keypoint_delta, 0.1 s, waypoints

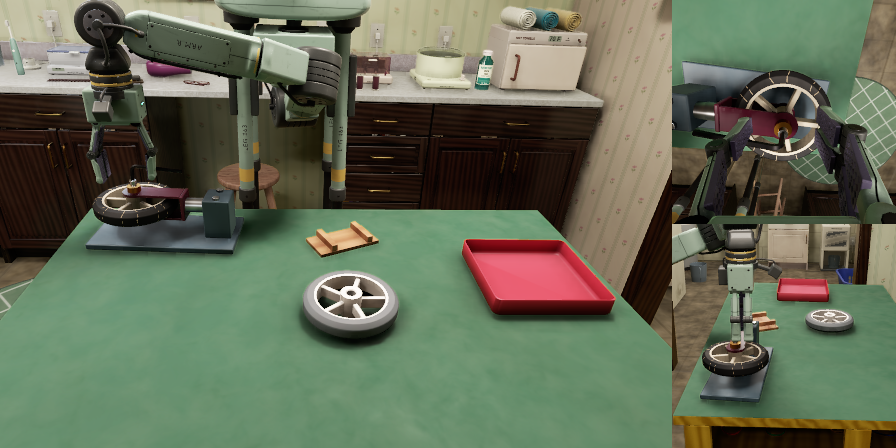R -358 343 798, 0 100 -1, -99 0 -13, 70. Base. Camera 486, 2 48 88, 100 -4 0

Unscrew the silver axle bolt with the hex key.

R480500549499500507501500497 B500500500
